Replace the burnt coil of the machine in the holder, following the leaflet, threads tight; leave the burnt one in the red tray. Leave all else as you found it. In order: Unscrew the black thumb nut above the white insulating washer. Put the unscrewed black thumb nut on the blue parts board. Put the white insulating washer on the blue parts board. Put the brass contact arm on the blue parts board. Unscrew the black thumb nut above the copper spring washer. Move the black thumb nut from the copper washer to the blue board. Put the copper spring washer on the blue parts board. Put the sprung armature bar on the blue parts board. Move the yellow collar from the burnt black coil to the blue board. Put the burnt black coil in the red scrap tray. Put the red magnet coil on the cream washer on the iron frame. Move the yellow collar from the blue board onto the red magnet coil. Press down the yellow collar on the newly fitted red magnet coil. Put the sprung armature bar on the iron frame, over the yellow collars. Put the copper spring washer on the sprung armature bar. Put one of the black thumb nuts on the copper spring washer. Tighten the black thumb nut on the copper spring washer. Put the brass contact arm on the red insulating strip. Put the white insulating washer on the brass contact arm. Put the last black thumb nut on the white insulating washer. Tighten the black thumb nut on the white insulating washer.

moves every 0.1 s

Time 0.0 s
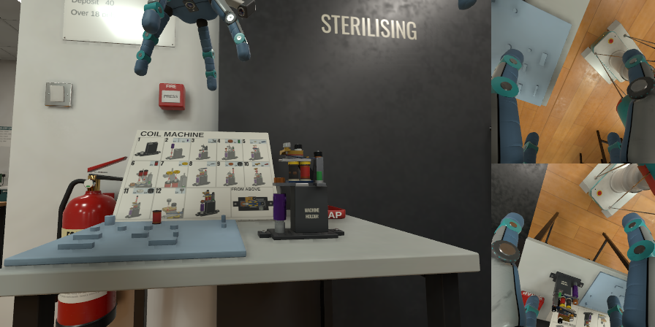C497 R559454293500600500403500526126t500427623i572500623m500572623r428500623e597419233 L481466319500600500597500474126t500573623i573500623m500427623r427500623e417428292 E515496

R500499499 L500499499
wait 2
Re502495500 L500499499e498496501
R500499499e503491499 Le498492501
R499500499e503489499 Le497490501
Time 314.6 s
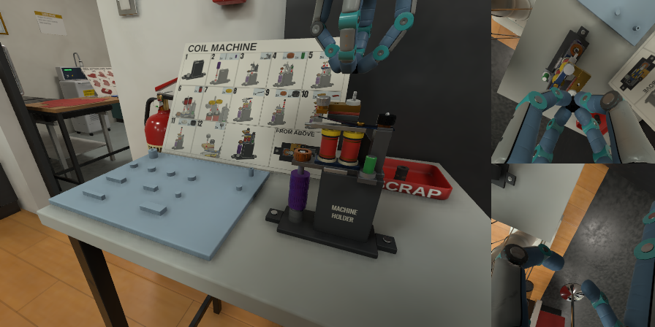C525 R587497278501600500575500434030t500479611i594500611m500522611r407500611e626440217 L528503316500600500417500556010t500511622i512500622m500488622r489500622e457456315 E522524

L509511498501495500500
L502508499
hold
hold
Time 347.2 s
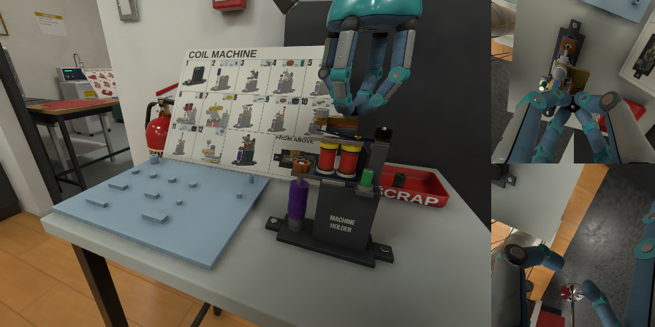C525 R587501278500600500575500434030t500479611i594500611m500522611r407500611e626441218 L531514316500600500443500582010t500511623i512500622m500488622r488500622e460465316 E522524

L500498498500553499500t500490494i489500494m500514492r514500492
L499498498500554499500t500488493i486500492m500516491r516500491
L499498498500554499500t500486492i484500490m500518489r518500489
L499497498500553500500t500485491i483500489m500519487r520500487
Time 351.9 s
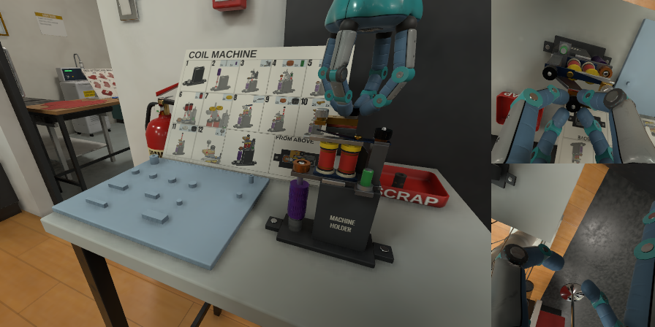C525 R587501279500600500575500434030t500479611i594500611m500522611r407500611e626441218 L531514315500600500419500441018t500516622i516500621m500484622r484500622e460470316 E522524

Lt500503500i502500501
Lt500502501i502500502m500498501r498500501
Lt500502501i502500502r498500501
Li502500501
hold
L500497499
L500495499r499500500
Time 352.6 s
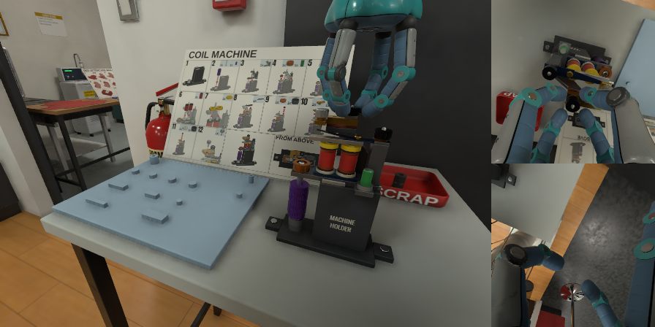C525 R587501279500600500575500434030t500479611i594500611m500522611r407500611e626441218 L531514315500600500420500441023t500519623i519500623m500482623r482500623e460470316 E522524

L500492499
L500489499
L494485500
L482480503500498500500
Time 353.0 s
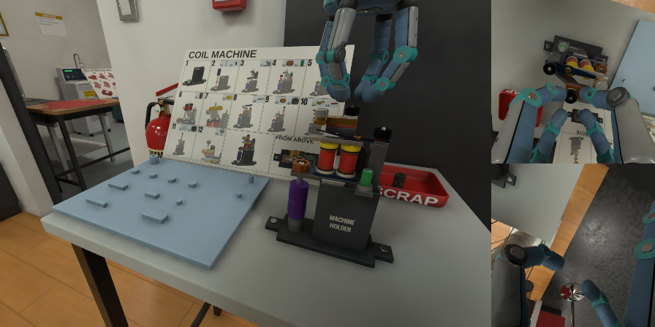C525 R587501278500600500575500434030t500479611i594500611m500522611r407500611e626441218 L530510316500600500419500441023t500519623i519500623m500482623r481500623e460468316 E522524

L467478507500495500500
L454479509500493500500e455481508
L445482511500492500500e446483507
L441484512500490500500e442488503
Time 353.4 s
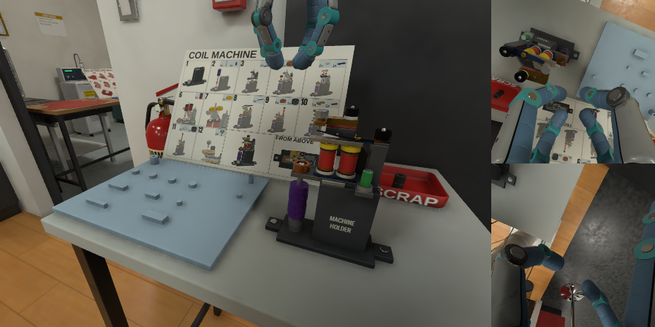C525 R587501279500600500575500434030t500479611i594500611m500522611r407500611e626441218 L509501320500600500427500432024t500519623i519500623m500482623r481500623e442462320 E522524

L438488513500489500500e440494499
L437490513500489500500
L439491513500489500500
L441494512500490501500
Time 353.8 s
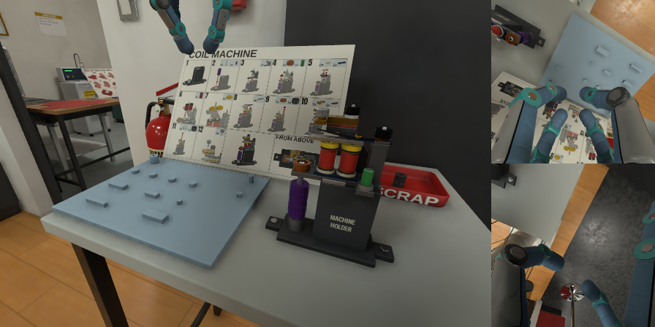C525 R587500279500600500575500434030t500479611i594500611m500522611r407500611e626441218 L482497326501600501439501421024t500519623i519500623m500482623r481500623e415460317 E522524

L446496511499492501500
L454499509499494500500
L465503507500496500500
L478509504500497501500
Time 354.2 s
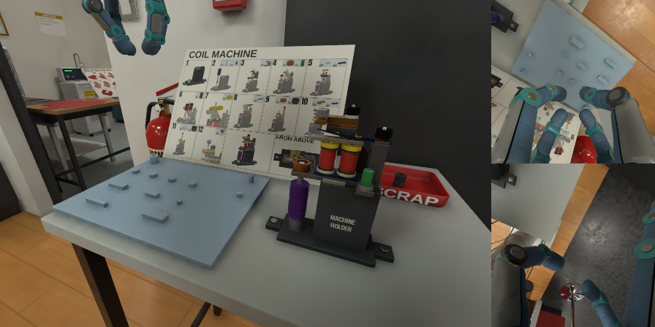C525 R587500279500600500575500434030t500479611i594500611m500522611r407500611e627441218 L465498329501600500446500416024t500519623i519500623m500482623r481500623e397460311 E522524

L490510502
L497505500
hold
hold
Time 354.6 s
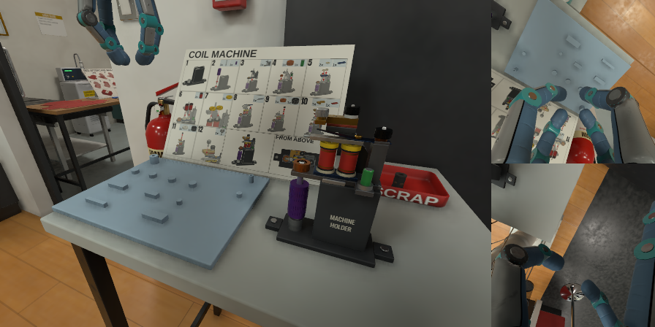C525 R587500278500600500575500434030t500479611i594500611m500522611r407500611e626441218 L462501330500600500447500415024t500519623i519500623m500482623r481500623e395461309 E522524

hold
hold
hold
hold
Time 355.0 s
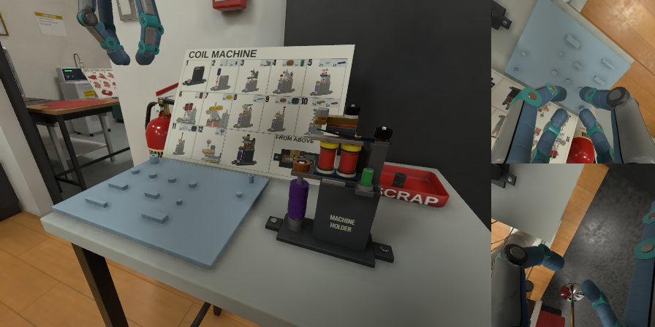C525 R587500279500600500575500434030t500479611i594500611m500522611r407500611e626441218 L462501330500600500447500415024t500519623i519500623m500482623r481500623e395461310 E522524

hold
hold
hold
hold
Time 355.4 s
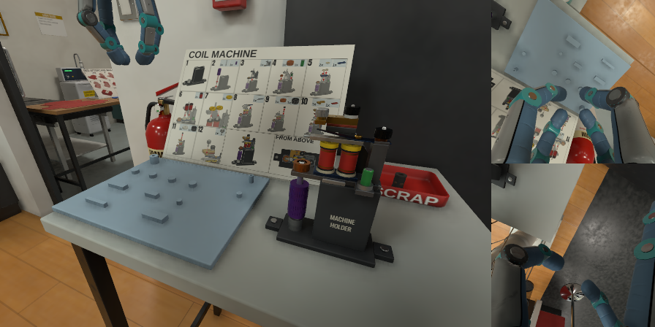C525 R587500279500600500575500434030t500479611i594500611m500522611r407500611e626441218 L462501330500600500447500415024t500519623i519500623m500482623r481500623e395461310 E522524

done
